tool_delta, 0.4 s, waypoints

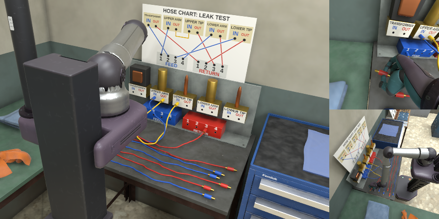R -252 744 1331, -30 90 32, 74 1 67, 2, tips 18 34 106, 18 58 108, 6 45 63, -10 43 56, -22 41 51. Base. Camera 802, 2 47 88, 100 -5 0

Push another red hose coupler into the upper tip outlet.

R521518399496502518498t502517490i503483489m500500500r500501500l501499501
